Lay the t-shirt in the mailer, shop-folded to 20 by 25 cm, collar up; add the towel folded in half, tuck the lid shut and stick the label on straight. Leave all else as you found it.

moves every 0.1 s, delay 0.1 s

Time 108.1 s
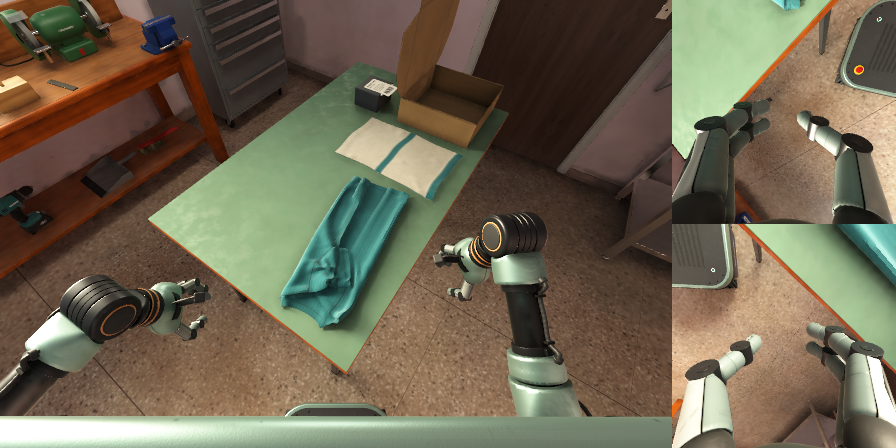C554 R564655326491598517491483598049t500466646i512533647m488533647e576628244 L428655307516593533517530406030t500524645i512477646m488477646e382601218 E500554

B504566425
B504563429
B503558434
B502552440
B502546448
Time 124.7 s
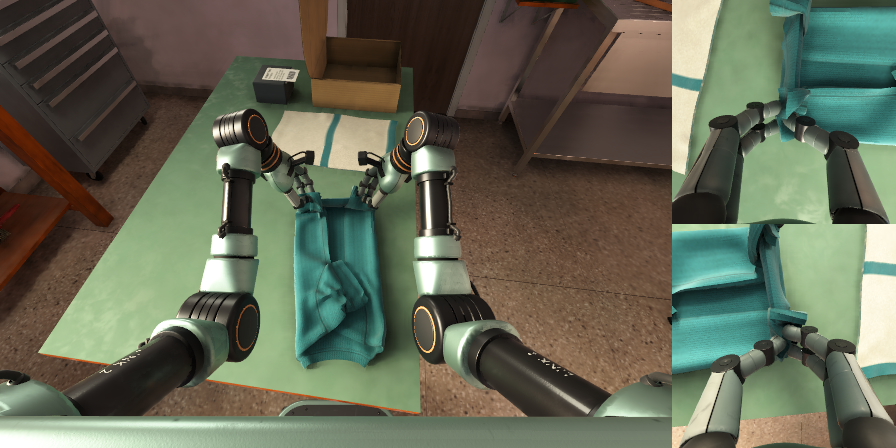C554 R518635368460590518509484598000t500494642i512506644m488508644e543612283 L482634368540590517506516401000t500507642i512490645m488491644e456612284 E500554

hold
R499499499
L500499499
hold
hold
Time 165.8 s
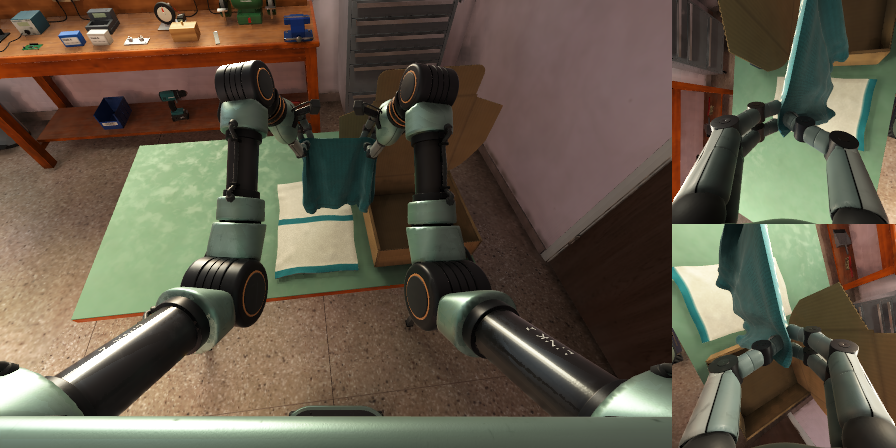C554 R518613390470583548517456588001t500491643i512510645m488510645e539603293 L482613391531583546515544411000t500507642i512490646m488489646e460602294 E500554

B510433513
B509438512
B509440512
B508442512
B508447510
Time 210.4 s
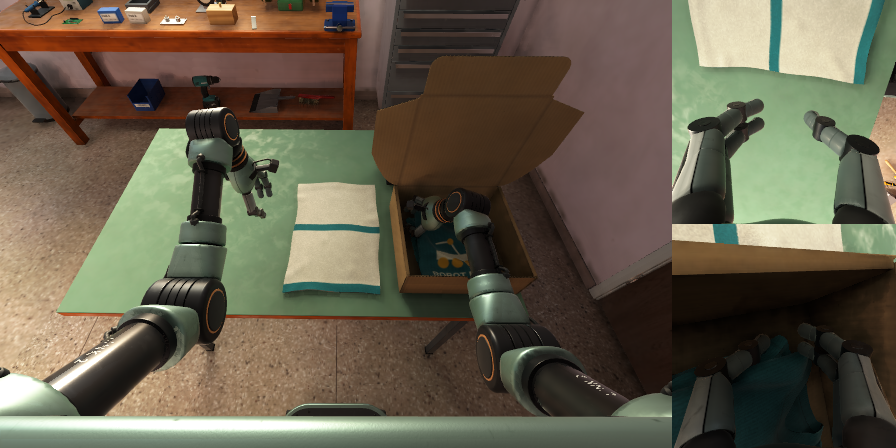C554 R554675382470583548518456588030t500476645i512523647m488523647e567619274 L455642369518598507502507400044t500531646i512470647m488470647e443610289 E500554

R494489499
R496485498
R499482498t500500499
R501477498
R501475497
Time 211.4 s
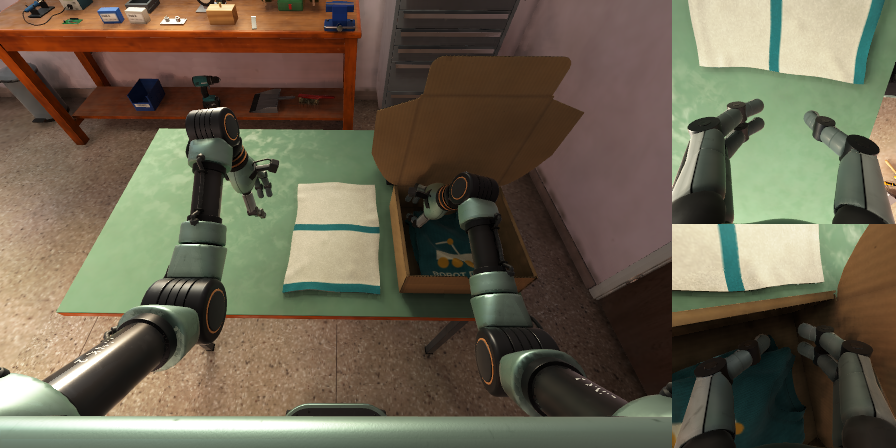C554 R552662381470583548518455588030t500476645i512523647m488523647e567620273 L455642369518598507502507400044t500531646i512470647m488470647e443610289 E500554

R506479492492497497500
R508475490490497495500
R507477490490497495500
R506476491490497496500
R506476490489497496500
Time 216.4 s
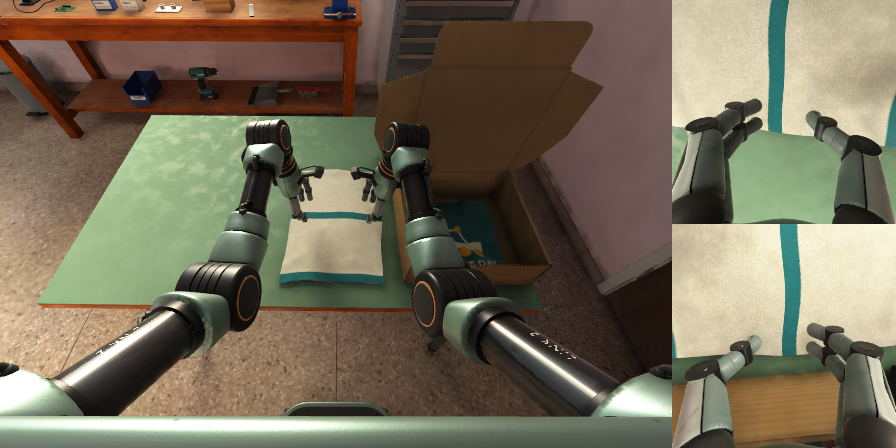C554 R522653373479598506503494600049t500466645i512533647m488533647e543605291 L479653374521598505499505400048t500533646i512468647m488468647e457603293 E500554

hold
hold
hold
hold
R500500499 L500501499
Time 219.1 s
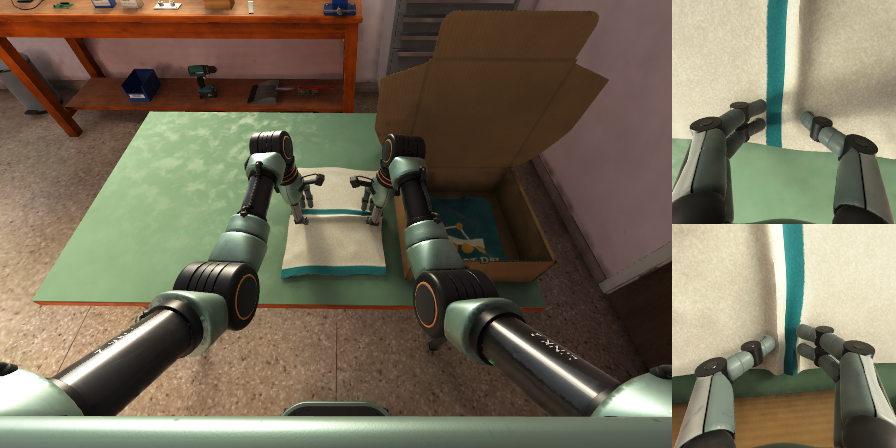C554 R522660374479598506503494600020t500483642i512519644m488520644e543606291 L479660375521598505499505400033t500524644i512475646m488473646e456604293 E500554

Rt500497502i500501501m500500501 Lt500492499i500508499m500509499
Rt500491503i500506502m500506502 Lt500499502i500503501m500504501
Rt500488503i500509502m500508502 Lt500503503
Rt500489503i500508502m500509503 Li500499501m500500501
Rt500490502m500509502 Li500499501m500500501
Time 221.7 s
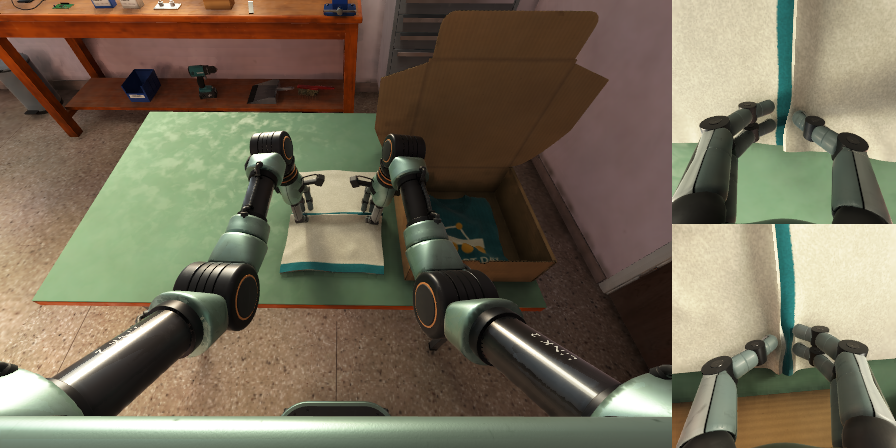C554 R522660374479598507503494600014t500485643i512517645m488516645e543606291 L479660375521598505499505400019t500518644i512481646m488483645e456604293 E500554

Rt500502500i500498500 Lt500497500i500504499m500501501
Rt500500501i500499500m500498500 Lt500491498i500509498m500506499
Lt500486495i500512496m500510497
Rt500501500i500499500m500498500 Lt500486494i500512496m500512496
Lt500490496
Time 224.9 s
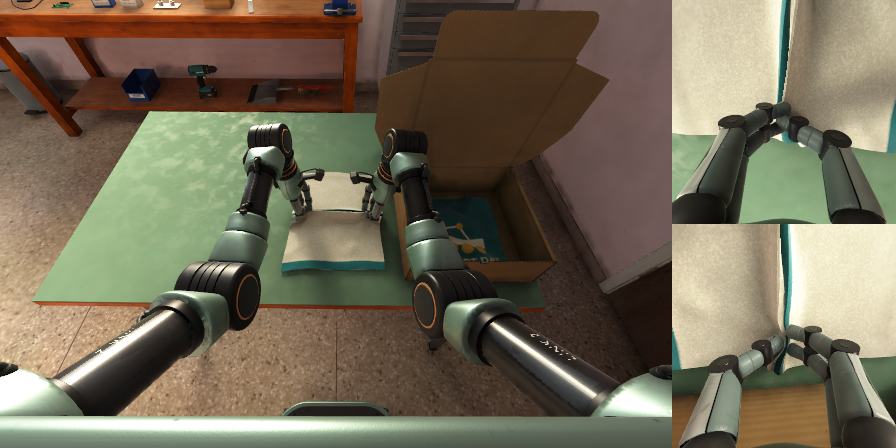C554 R522656373479598506503494600002t500491643i512510645m488510645e543606290 L479655375521598505499505400000t500501641i512498643m488496644e457604293 E500554

R500494499 L500496499t500517503i500487502m500487502
R500494499 L501497499t500509501i500491501
R500494499 Lt500507500i500491500m500492500
R500495499 Lm500494500
Li500495500m500496500
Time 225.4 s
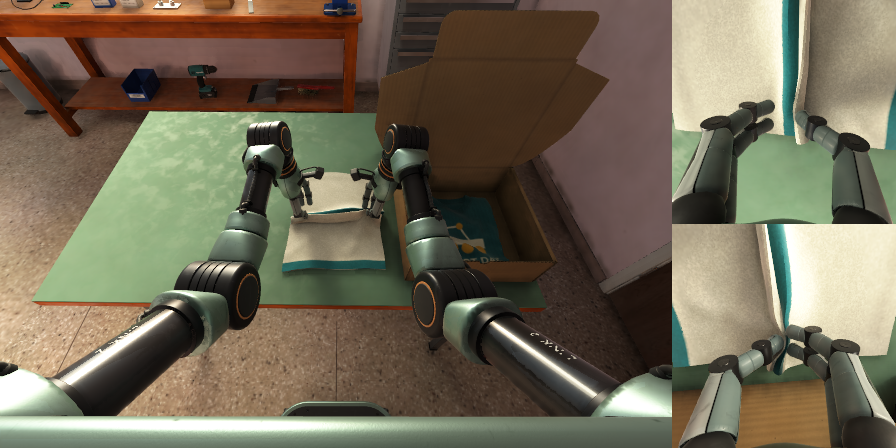C554 R522654373479598506503494600002t500491643i512510645m488510645e543606291 L479654375521598505499505400024t500522645i512481646m488480646e457604293 E500554

hold
hold
hold
L500498497t500502500i500498500m500497500
L500498495t500504500i500496500m500495500
L500499494m500496500
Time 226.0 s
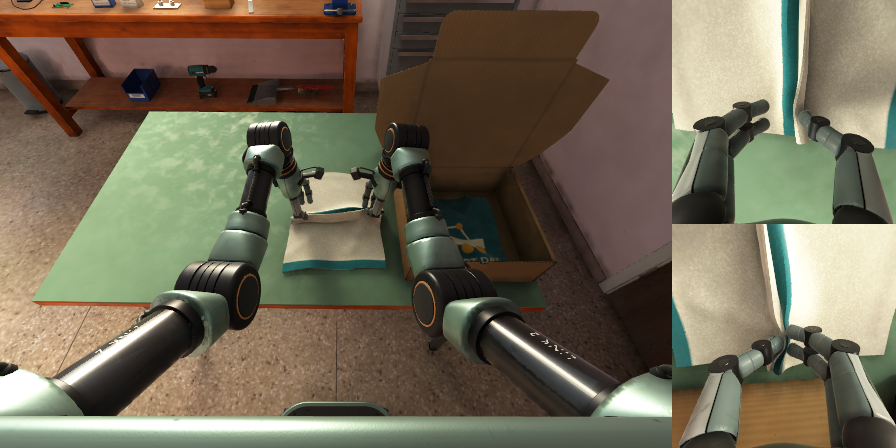C554 R522653373479598506503494600002t500491643i512510645m488510645e543606291 L479654375521598505499505400032t500525645i512476646m488476646e457604293 E500554

L500500495
L500502497
L500504498
L500505499
L500505499
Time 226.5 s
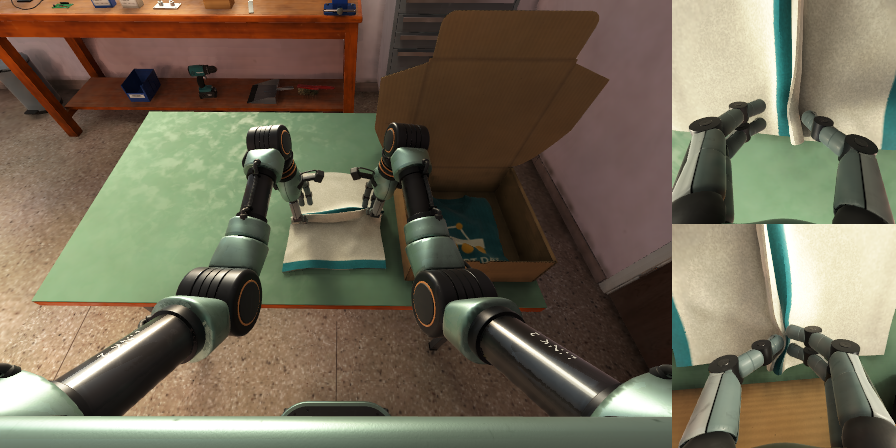C554 R522653373479598506503494600002t500491643i512510645m488510645e543606291 L479655373521598505499505400039t500529645i512472646m488472646e457605291 E500554

L500505499
L500506499
L500505499
L499504499
L499503498
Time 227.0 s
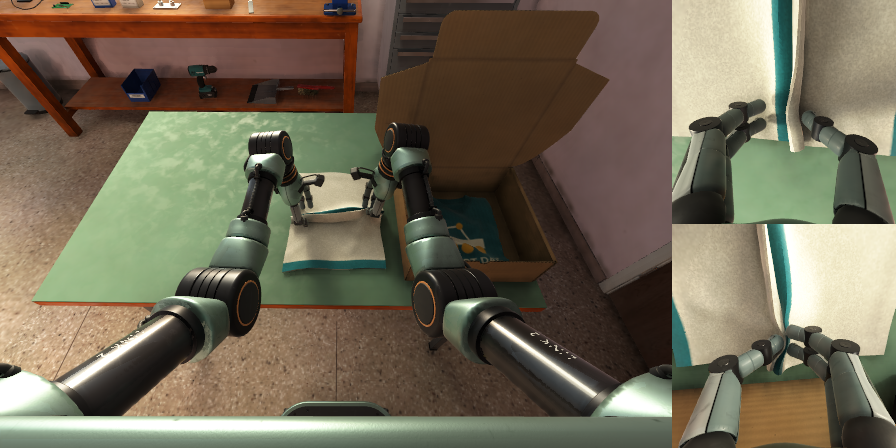C554 R522653373479598506503494600002t500491643i512510645m488510645e543606291 L479658373521598505499505400039t500529645i512472646m488472646e457605291 E500554

hold
L500500498t500494498i500504499m500505499
L500500497t500486497i500510498m500511498
Lt500477492i500518495m500518495
L500499497t500472488i500523492m500523492
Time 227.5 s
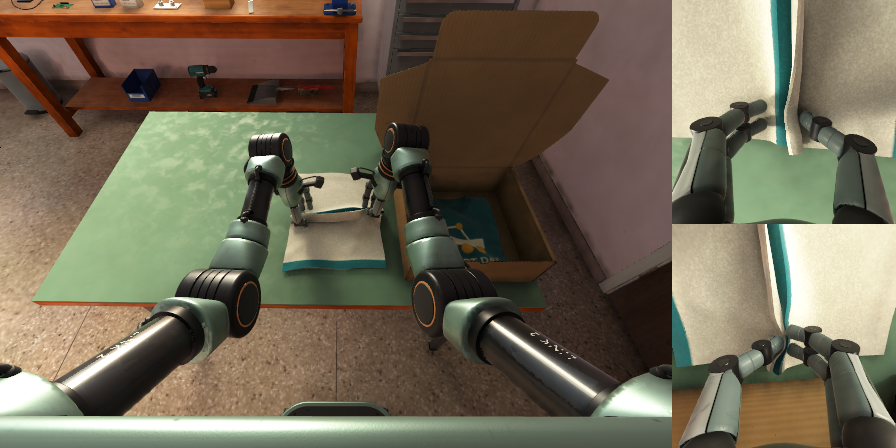C554 R522653373479598506503494600002t500491643i512510645m488510645e543606291 L479660373521598505499505400031t500524644i512475646m488475646e457606291 E500554

Lt500479491i500518494m500519494
L500499497t500490497i500510498m500510498
Lt500495499i500505500m500505500
L500499497t500496500i500504500m500504500
Lt500497500i500504500m500503500
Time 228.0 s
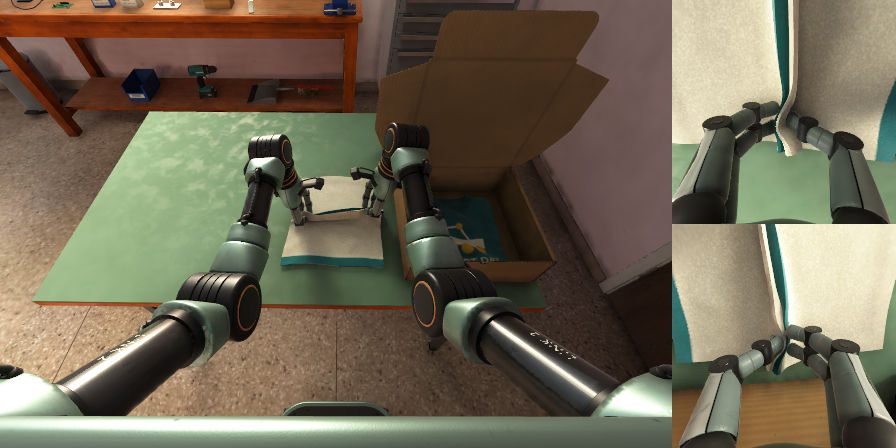C554 R522653373479598506503494600002t500491643i512510645m488510645e543606291 L479660372521598505499505400005t500510641i512487644m488488644e457607290 E500554

L500499497m500504499
L500499497t500493498i500507499m500507499
Lt500491496i500509497m500509497
L500499497t500487494i500512496m500511496
Lt500484492i500514494m500514494
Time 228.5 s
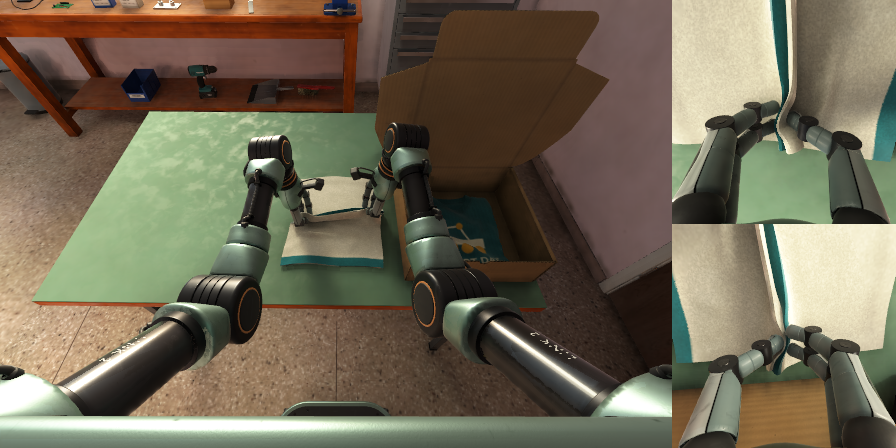C554 R522653373479598506503494600002t500491643i512510645m488510645e543606291 L479659371521598505499505400006t500511643i512488645m488488645e457607289 E500554

L500500497t500480489i500517493m500517493
L500500497t500478488i500518492m500518492
L500499497t500477486i500519491m500519491
L500499497i500519491
Lt500477486
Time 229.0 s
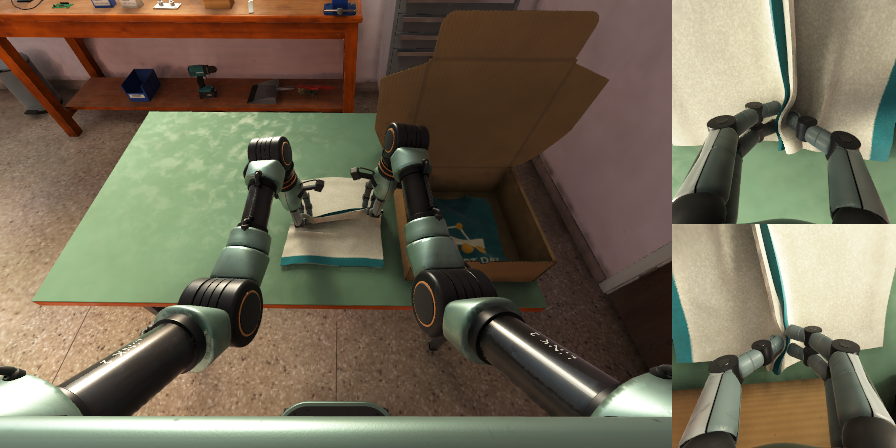C554 R522653374479598506503494600002t500491643i512510645m488510645e543606291 L479659370521598505499505400003t500510643i512489644m488489645e458608288 E500554

L499499498
L499499498
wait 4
R500502499 L500499500
R500505499499500500500 L500499501
R500507499 L500500501
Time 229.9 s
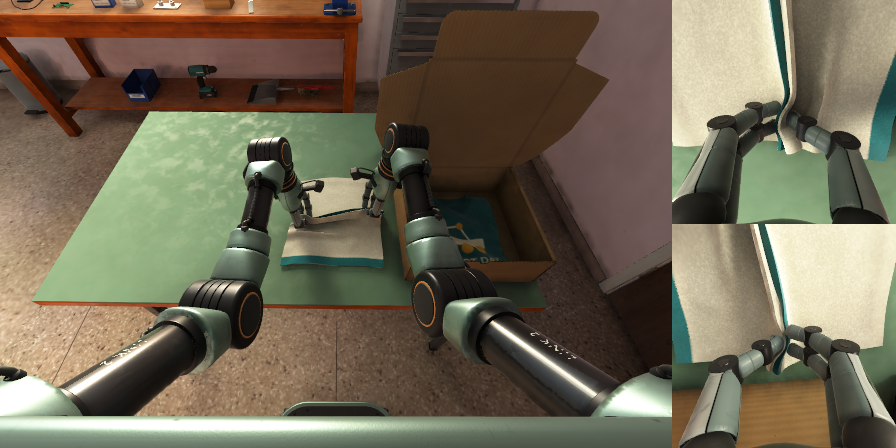C554 R522654374479598506503494600002t500491643i512510645m488510645e543606291 L479659370521598505499505400003t500509643i512489644m488489645e458608288 E500554

R500507499 L500499502499500500500m500519491
R500507499 L500499502
R500507499 L500500502
R500507499499499500500 L500499502
R500507498 L500499501
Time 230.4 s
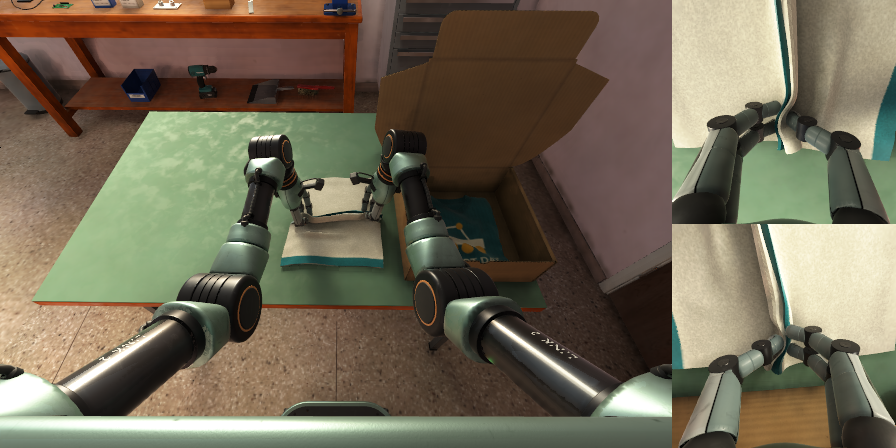C554 R522658374479598505503495600002t500491643i512510644m488510645e543606291 L479660371521598504499504400003t500510643i512489644m488490644e457607290 E500554

R500504499
Rt500522487i500482492m500481491 L499500500t500479488i500518492m500517492
Rt500520489i500485493m500483492 Lt500483491i500514494m500514494
Rt500517491i500487495m500486494 Lt500485493i500513495m500512495
Rt500512494i500491497m500489496 Lt500490496i500509497m500508497
Rt500510496i500492498m500491497 Lt500501500i500499500m500499500
Rt500507497i500495499m500494498 Lt500509502i500493501m500493501
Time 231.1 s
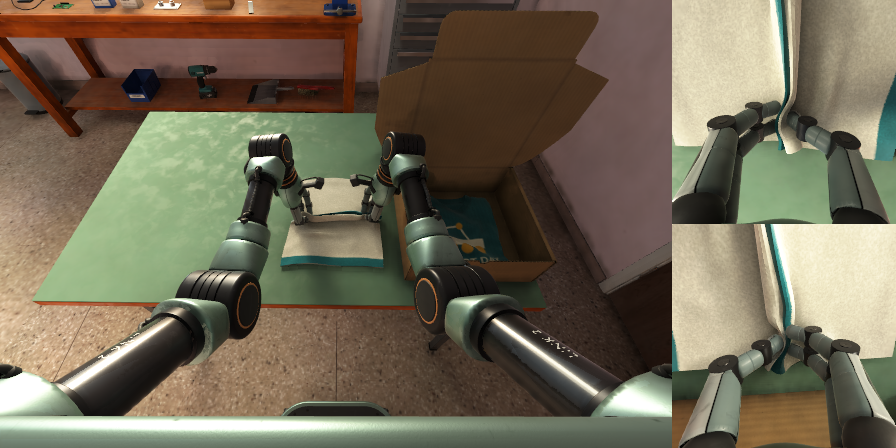C554 R522659374479598504502496600002t500491643i512510644m488510645e543605292 L479660372521598504499504400004t500510643i512489645m488489645e457606291 E500554

Rt500499500i500500501m500499500 Lt500510503i500493502m500492502
Rt500494502i500504502m500504501 Lt500510502i500493501m500491502
Rt500492502i500506502m500507501 Lt500508501i500494501m500490502
Rt500492502i500507502m500508501 Lt500507500i500496500m500490501
Rt500494501i500506501m500508501 Lt500505500i500498500m500491501
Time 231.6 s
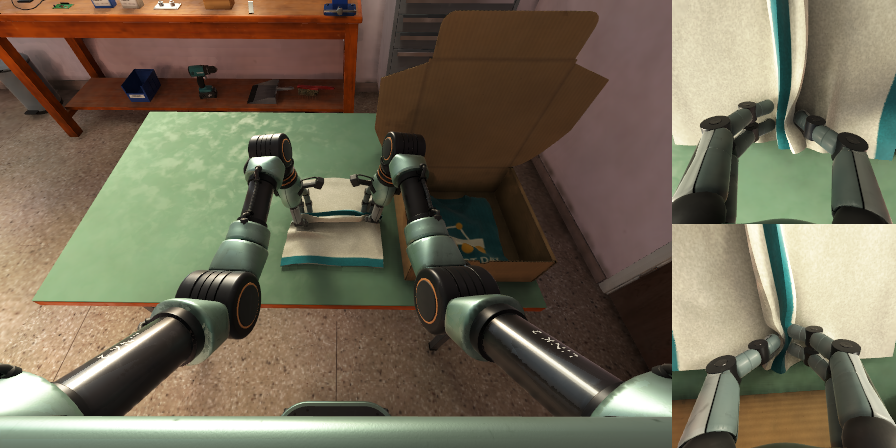C554 R522659374479598504502496600009t500486645i512513646m488512646e544605292 L479659372521598504499504400023t500521646i512480647m488482646e457606291 E500554

Rt500495501i500505501m500507502 Lm500493501
Rt500495501i500505501m500508502 Lt500505500i500497500m500492501
Rt500495501i500504500
Rt500494501i500505500m500509502 L501500499499500500500t500506500i500495500m500492501
Rt500495500 Lt500505500m500493501
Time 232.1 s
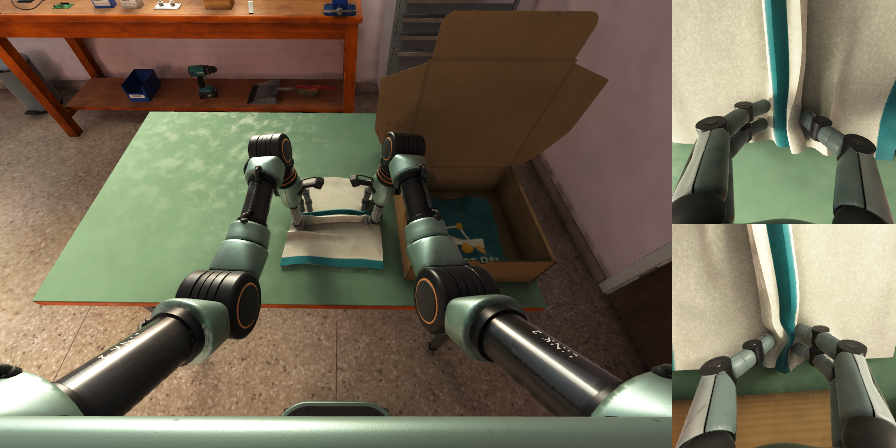C554 R522659374479598504502496600022t500480646i512520647m488518646e544605292 L479659372521598504499504400036t500528645i512477647m488473647e457606291 E500554

Rt500494500i500504500m500509501 Lt500506500i500495500m500491500
Ri500501500m500509501 Lt500503500
Rt500495500i500501500m500510501 Lt500504500i500494500m500491500
Li500496500
Rt500495500i500502500m500508501 Lt500506500i500494500m500492500
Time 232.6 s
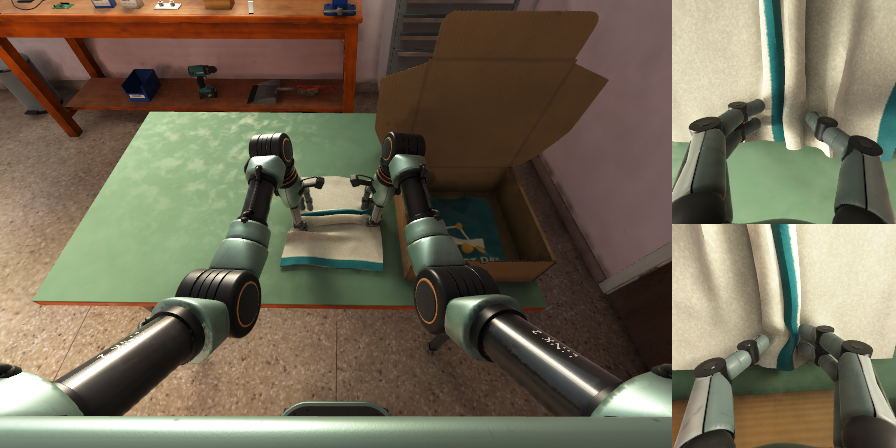C554 R522659374479598504502496600032t500474646i512524647m488524646e543605292 L479659372521598503499503400048t500533645i512471647m488466646e457606291 E500554

Lm500494500
Rt500496500i500504499m500508501 Lt500507500i500494500m500493500
Rt500497500 L500500499t500506500
Rt500496500i500504499m500507500 Lt500507500i500494500m500494500
Ri500504500m500506501 Lt500506500i500496500
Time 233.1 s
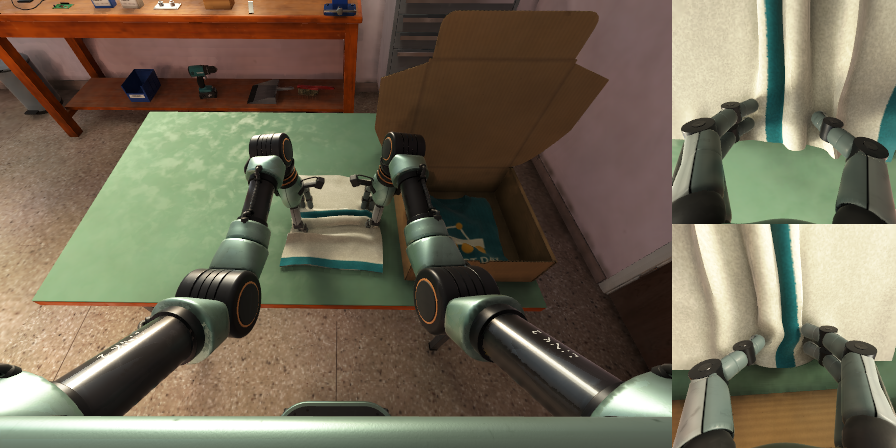C554 R522659374479598504502496600042t500469645i512527646m488530647e543605292 L479660372521598503499503400063t500541645i512463647m488458646e457606291 E500554

Rt500496500m500507500 Lt500507500i500494500m500494500
Rm500506501 Li500496500
Rt500501500i500498500m500501500
Rt500508499i500494499m500494499 Lt500501500i500501499m500499500
Rt500514497i500489498m500489498 Lt500492500i500506499m500506500
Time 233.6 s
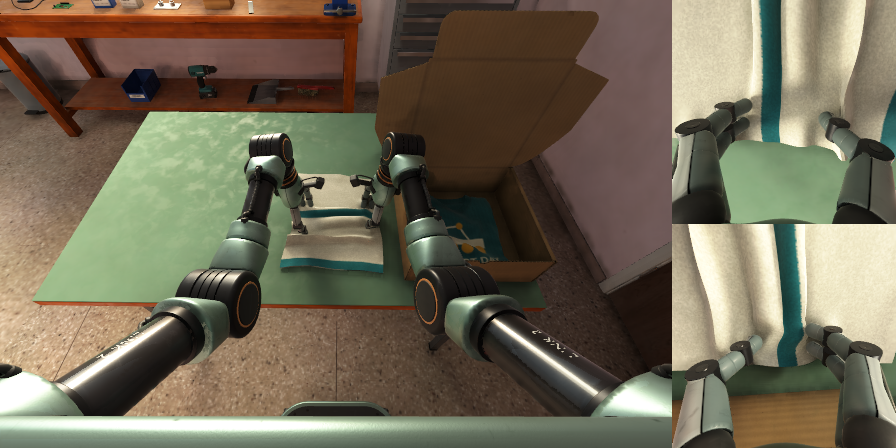C554 R522660374479598504502496600048t500467645i512531646m488533646e543605292 L479660372521598503499503400076t500548645i512457647m488453646e457606291 E500554

Rt500517496i500487498m500486498 Lt500484499i500511499m500512500
Rt500511497i500491498 L500500499t500482499i500512499m500514500
Rt500502500i500498500m500497500 Lt500491499i500505500m500508500
Rt500490503i500507502m500506502 Lt500505501i500494501m500498501
Rt500484504i500512502m500511502 Lt500514501i500486501m500492500
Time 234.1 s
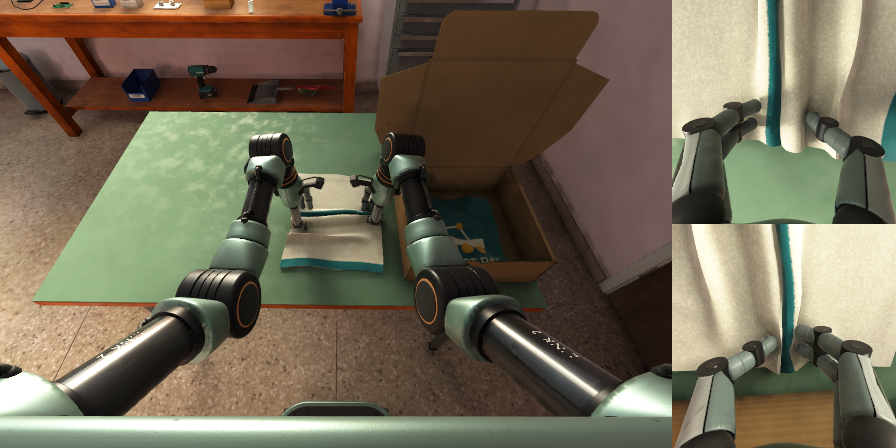C554 R522660374479598504502496600020t500483642i512519644m488520644e543605292 L479660372521598503499503400050t500533644i512468646m488463646e457606291 E500554

Ri500512502m500512502 Lt500513501m500491501
Rt500489502i500508501m500512502 Lt500511500m500491500
Rt500492501m500510502 Lt500507500m500492500
Ri500501500m500508501 Lt500506500
Rt500493500i500502500m500508501 Lt500506500i500496500m500492500
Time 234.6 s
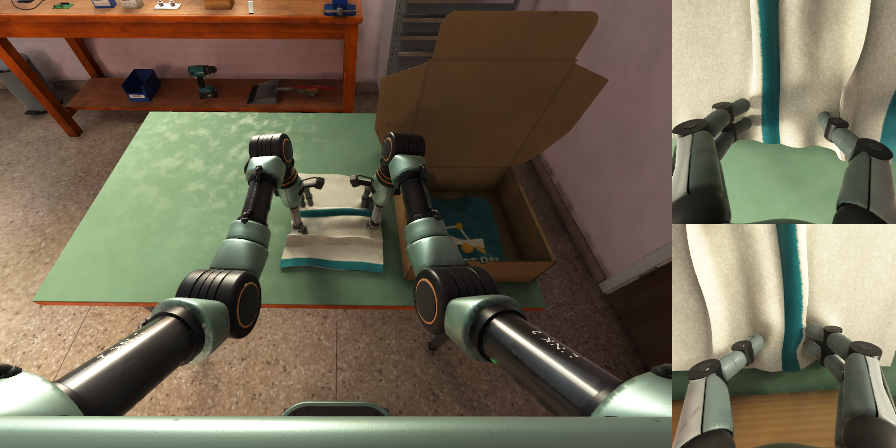C554 R522660374479598504502496600047t500467646i512532647m488531646e543605292 L479660372521598503499503400076t500547645i512455647m488454647e457606291 E500554

Rm500508501 Lt500506500
Rt500494500i500504500m500508501 Lt500507500i500495500m500492500
Li500496500m500493500
Ri500503500m500506500 Lt500505499
Rt500499500i500500499m500503500
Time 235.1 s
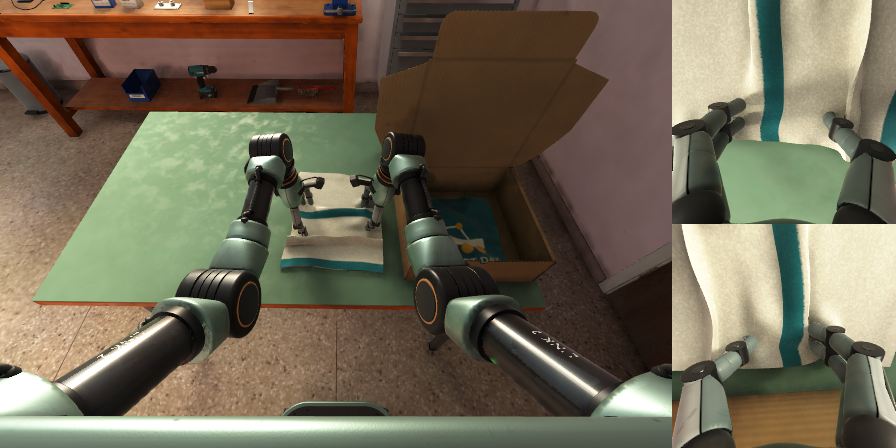C554 R522659374479598504502496600057t500461645i512534647m488537647e543605292 L479660372521598503499503400087t500553646i512451647m488447647e457606291 E500554

Rt500506499i500495499m500496499
Rt500512499i500490499m500489499 Lm500498500
Rt500519497i500486498m500484498 L500500500t500501500m500499499
Rt500515497 Lt500500501
Rt500508498i500493499m500491499 Lt500502500i500497500m500497499
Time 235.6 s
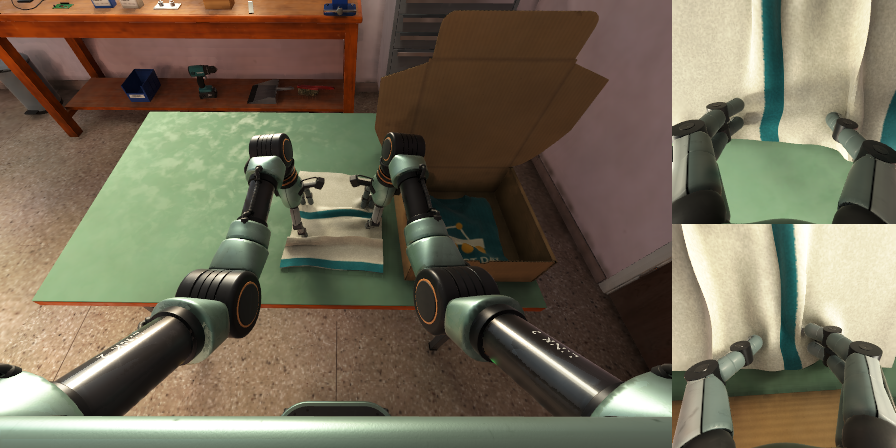C554 R522660374479598504502496600042t500470644i512528646m488532646e543605292 L479660372521598503499503400092t500556645i512449647m488446647e457606291 E500554

Rt500499500i500501500m500499500 L500500499
Rt500489503i500510502m500508502 Lt500501500
Rt500484503i500515502m500512502
Rt500485502i500513502m500513502 Lm500497500
Rt500488501m500513501 Lt500500501
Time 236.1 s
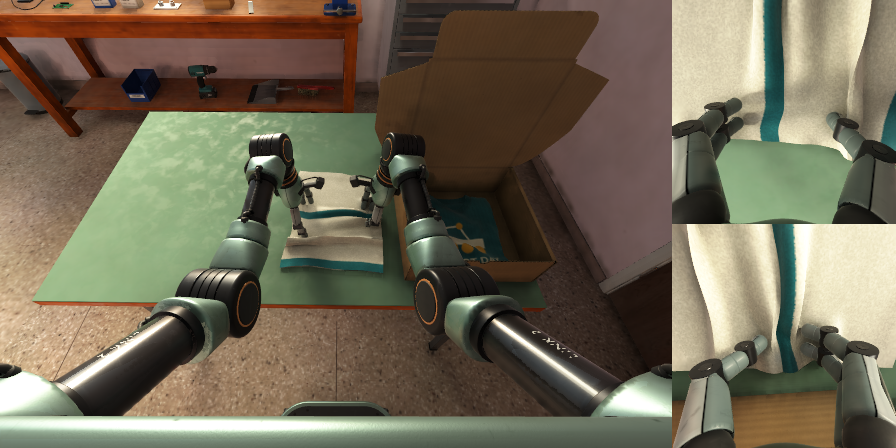C554 R522660374479598504502496600041t500470645i512529646m488528646e543605292 L479660372521598503499503400093t500557645i512446647m488446646e457606291 E500554

Rt500492501m500511501
Rt500494501m500509501
Rt500494500i500503499m500508500 Lt500503500i500497500m500495501
Ri500502500m500506500
Ri500502500 Lt500503499
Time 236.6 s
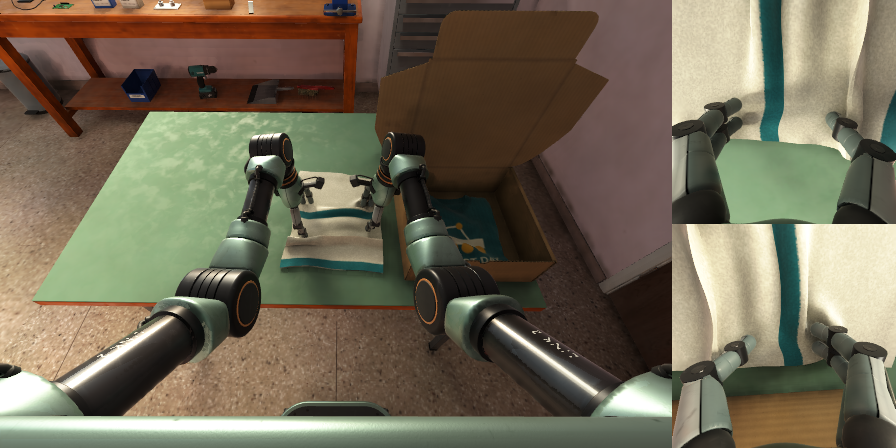C554 R522660374479598504502496600063t500459646i512537647m488540647e543605292 L479660372521598503499503400094t500556646i512446647m488444646e457606291 E500554

Rt500498500i500499500m500503500 Lt500503499m500498500
Rt500505500i500495500m500496500 Lt500503499
Rt500511499i500491499m500492500
Rt500515498i500489498m500489499 Lm500499500
Rt500511499i500492499 Lt500503500m500500499
Ri500494500m500492500
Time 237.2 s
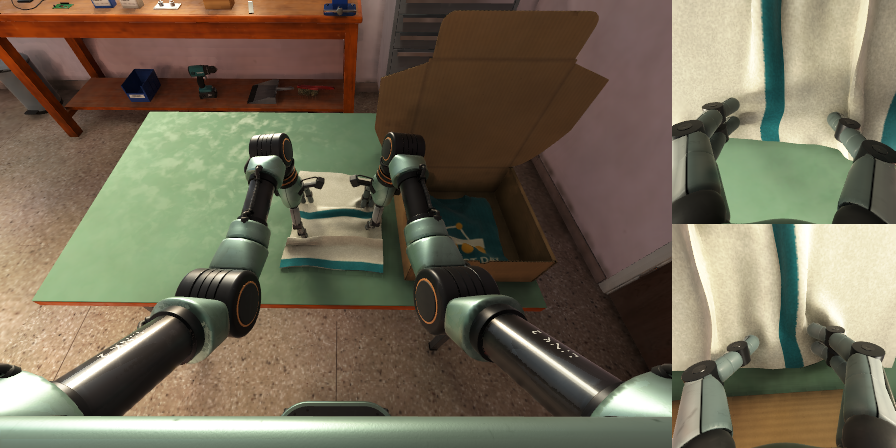C554 R522660374479598504502496600051t500466645i512531646m488537646e543605292 L479660372521598503499503400098t500558645i512444647m488441647e457606291 E500554

Rm500494500 Lm500500499
hold
hold
Rt500500501m500498501 Lt500501500
R500500499t500499501 Lm500500501
R500497499t500497501i500503501m500501501 L500497499m500501500
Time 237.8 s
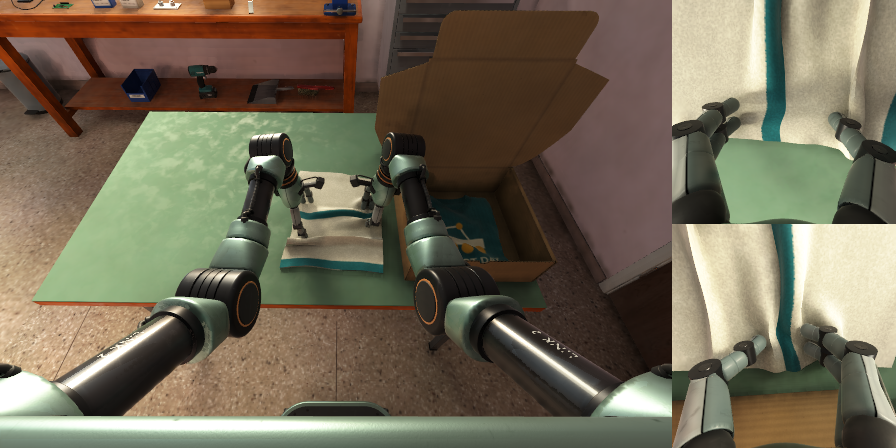C554 R522660374479598504502496600039t500471644i512526646m488530646e543605292 L479660372521598503499503400099t500559645i512444647m488442646e457606291 E500554

R500494499t500496501i500505501m500502501 L500494499
R500492499t500495500i500508500m500504500 L500491499
R500490499t500499500i500503500m500501500 L500490499t500499500
R500490498 L500491498
R500491499t500501500i500499500 L500492499t500495500i500503500m500503500
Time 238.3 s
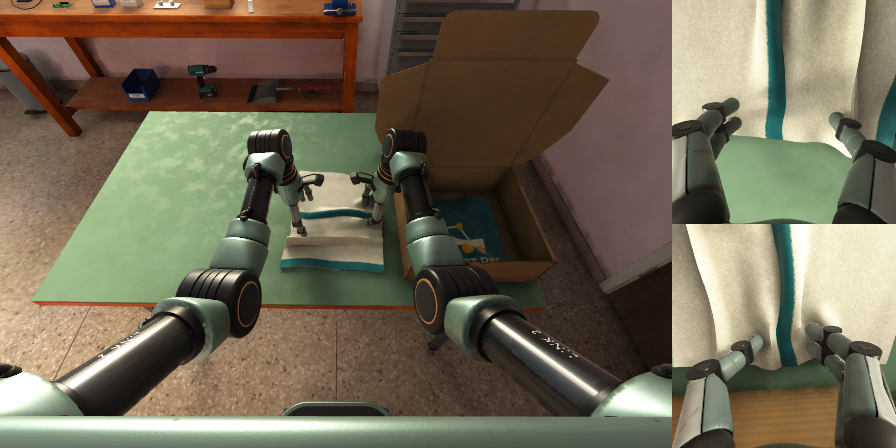C554 R522657373479598504502496600047t500467645i512531646m488532647e543605292 L479657372521598503499503400099t500560645i512444647m488443646e457606291 E500554

R500494498t500504500i500497500m500496500 L500494499t500492501i500505501m500506501
Rt500501500i500500501m500499500 L501496499t500497500i500503500m500504500
R500498498t500504499i500497499m500497499 L500497499t500497500i500504500m500504500
Rt500501500i500499500m500499500 L500497499501500500500m500505500
R500498498t500499500i500499500 Lt500498500i500504500m500505500
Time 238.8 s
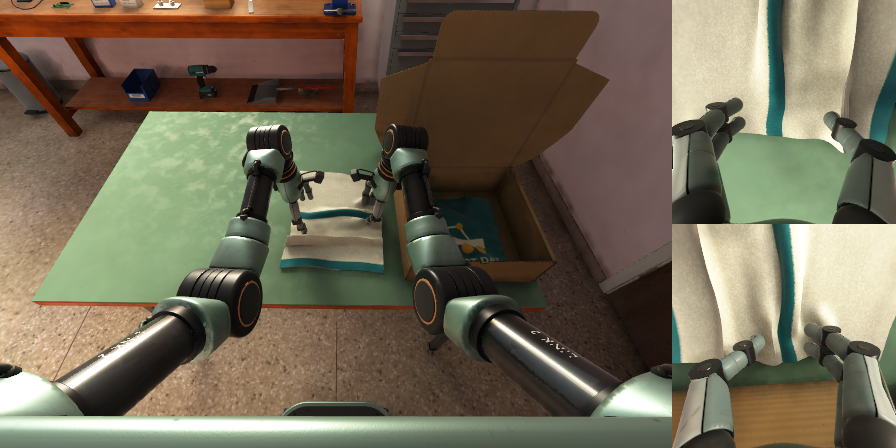C554 R522655373479598504502496600043t500470645i512530647m488530647e543605292 L479655372521598503499503400089t500554646i512448647m488448647e457605291 E500554

R500497497501501500500t500500501 L500498498t500494500i500504500m500505500
Rt500499500 Lt500496500i500504500m500505500
R500498498 L500498499t500493500i500508500m500505500
R500498498t500501500i500499500m500499500 L500498499t500491500i500504500m500505500
R500498498 L500497499t500491500i500508500m500505500
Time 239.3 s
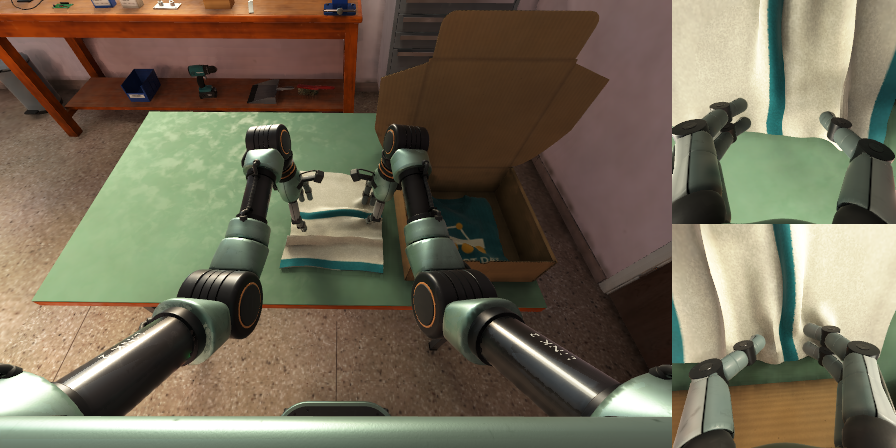C554 R522654373479598505503495600042t500470645i512529647m488529647e543606291 L479654372521598504499504400077t500549646i512453647m488455647e458606291 E500554

R500498498t500504499i500497499m500497499 Lt500492500i500505500m500505500
R500498497t500501500i500499500m500499500 L500498499501500500500t500496500i500508500m500505500
R500498497t500503499i500497499m500497499 L500498499t500496500i500505500m500505500
R500498498t500499500i500500501m500501500 L500498499t500495500i500508500m500509500
R500497498501500500500t500503500i500498500m500498500 L500497499t500495500i500505500m500505500
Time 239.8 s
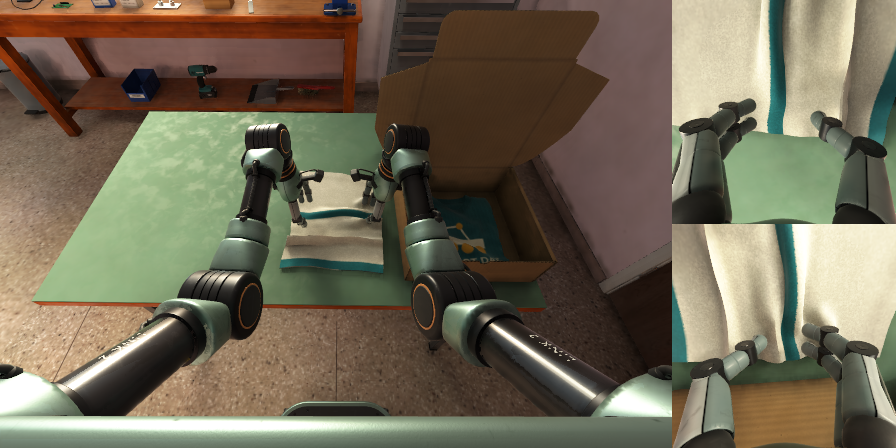C554 R522653372479598505503495600038t500472645i512527646m488527646e542606290 L479653372521598504499505400059t500538646i512463647m488462647e458606290 E500554

Rt500499501i500501501m500501501 Lt500495500i500505500m500508500
R500498498t500503500i500497499m500497500 L500498499t500495500i500506500
Rt500499500i500499500m500500501 L500498499t500495500m500505500
Lt500495500i500506500m500504500
R500498499i500501500m500501500 Lt500494499i500505499m500505499
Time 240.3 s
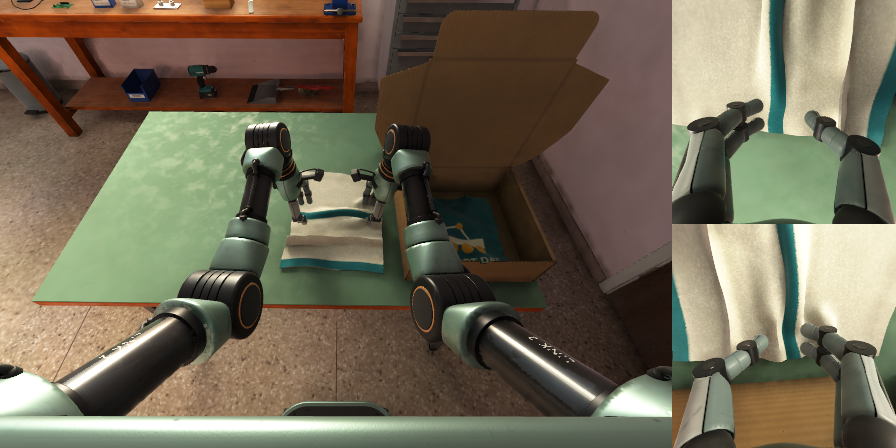C554 R522653372479598506503495600034t500474645i512525646m488525646e542607289 L479653372521598504499505400043t500531646i512470647m488471647e458606291 E500554

Lt500486496i500511497m500511497
Lt500496499i500503499m500503499
R500499499m500499500 Lt500501501i500500501m500499501
R500502499t500503499i500497499m500496499 L500502498t500506502i500496501
R500505498t500501500i500499500m500499500 L500505498
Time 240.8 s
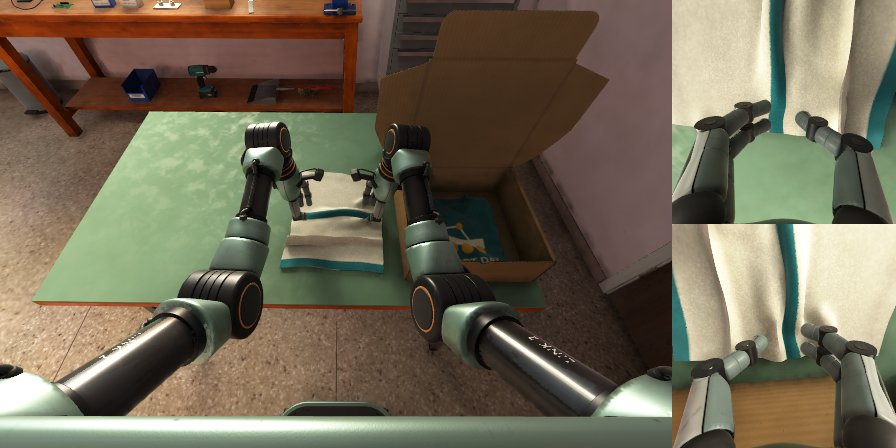C554 R522652372479598506503495600036t500473645i512526646m488526647e542607289 L479652372521598504499505400028t500523644i512478646m488477645e458606291 E500554

R500507498t500504500i500497500m500497500 L500507498i500499500
R500507498t500500501i500500501m500500501 L500507499t500499500m500501500
R500507498t500503500i500498500m500497500 L500507499t500499500
R500507498499500500500t500499500i500501500m500501500 L500505499500500500500
R500505498t500499500 L500504498
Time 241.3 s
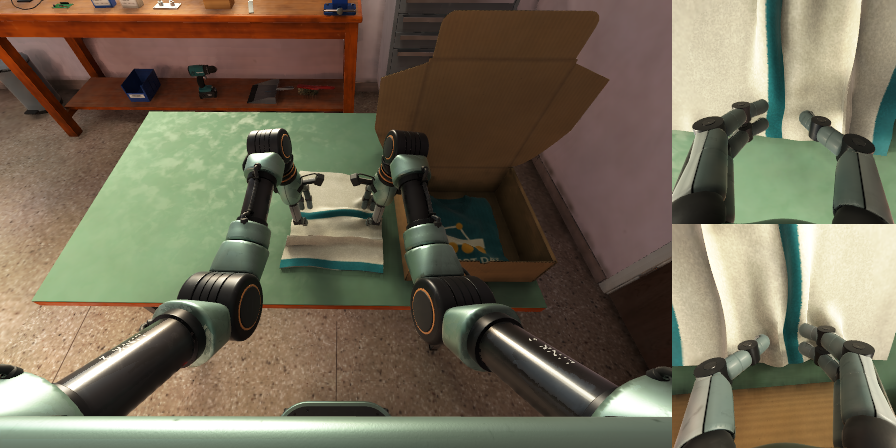C554 R522656371479598506503495600032t500475645i512524647m488524647e542608289 L479656372521598504499504400033t500526645i512475646m488475647e457606290 E500554

R500503499i500501500 L500503499
R500503499 L499503499
R500503499 L500502499
R500503499 L500503499
R501502499 L500502499
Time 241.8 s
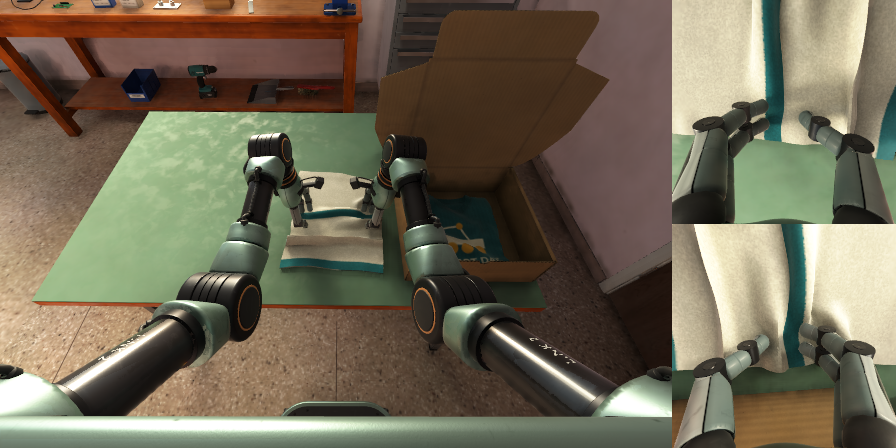C554 R522659371479598505503496600033t500475645i512525646m488524647e543608289 L479659372521598504499504400033t500525645i512475646m488476647e457607290 E500554

L500501499
R500501499
Rt500506499i500496499m500495499 Lt500495499i500504499m500504499
R500501500t500513496i500490497m500490497 L500501500t500488497i500509498m500509498
Rt500522492i500483495m500483495 L500501501t500480493i500515496m500515496
